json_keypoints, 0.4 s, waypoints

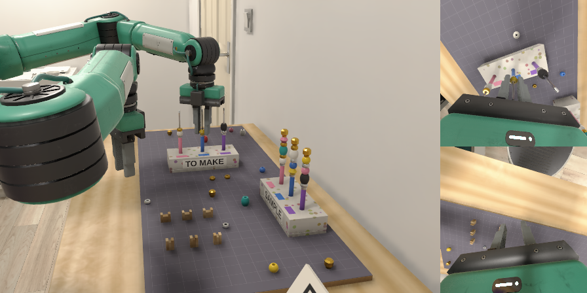R 455 -110 129, 0 0 -100, -44 90 0, 32. L 655 142 116, 0 0 -100, 87 -49 0, 17. Base. Camera 497 -869 450, 19 92 -35, 98 -20 0
{"right": {"points": [455.2, -110.1, 249.4, 466.4, -133.4, 129.4, 443.6, -86.7, 129.4]}, "left": {"points": [655.2, 142.8, 236.3, 670.6, 133.3, 116.3, 638.8, 151.4, 116.3]}, "base": [0.0, 0.0, 0.000]}

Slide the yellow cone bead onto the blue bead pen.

{"right": {"points": [455.3, -110.2, 249.3, 466.4, -133.5, 129.3, 443.7, -86.7, 129.4]}, "left": {"points": [654.4, 143.1, 236.3, 676.3, 129.9, 116.3, 631.4, 155.3, 116.4]}}
